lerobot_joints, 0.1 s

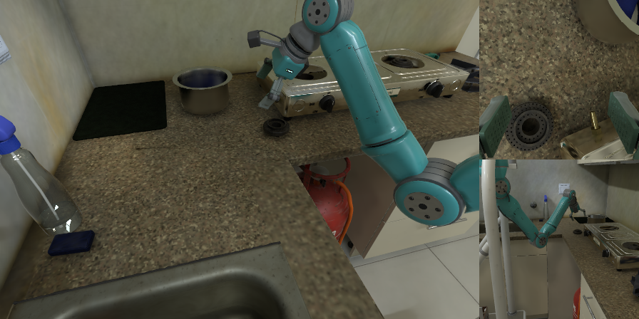R joints -32 31 109 5 -106 132, 867 381 981, 42 37 -83, 91 -20 38, 90. Camera 288 578 1265, 74 -17 -64, -24 -97 -1
{"j1.pos": -32.2, "j2.pos": 31.1, "j3.pos": 108.8, "j4.pos": 5.2, "j5.pos": -105.7, "j6.pos": 132.1, "grip.pos": 93}

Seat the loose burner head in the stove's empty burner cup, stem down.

{"j1.pos": -33.3, "j2.pos": 28.8, "j3.pos": 111.3, "j4.pos": 1.5, "j5.pos": -103.7, "j6.pos": 117.1, "grip.pos": 93}
